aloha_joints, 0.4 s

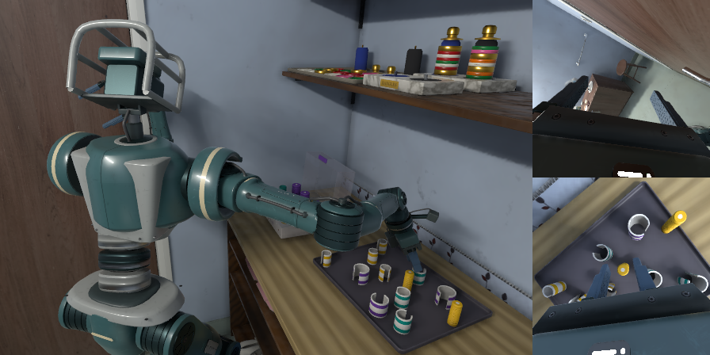R joints 88 114 -98 98 -114 67 63, 245 -709 104, 13 -41 -90, -96 -29 0, 41. L joints 67 -15 -1 115 44 110 107, 243 330 451, -49 75 -44, 45 -22 -87, 110. Torso joints 347. Base. Camera -659 -573 667, 88 30 -36, 32 -95 1
[1.172, -0.267, -0.011, 2.009, 0.762, 1.927, 1.871, 1.00, 1.532, 1.993, -1.708, 1.707, -1.981, 1.170, 1.103, 0.37, 0.347, 0.000, 0.000, 0.000]

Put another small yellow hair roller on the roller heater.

[1.172, -0.268, -0.011, 2.008, 0.761, 1.927, 1.872, 1.00, 1.526, 1.989, -1.728, 1.708, -1.988, 1.147, 1.119, 0.37, 0.347, 0.000, 0.000, 0.000]
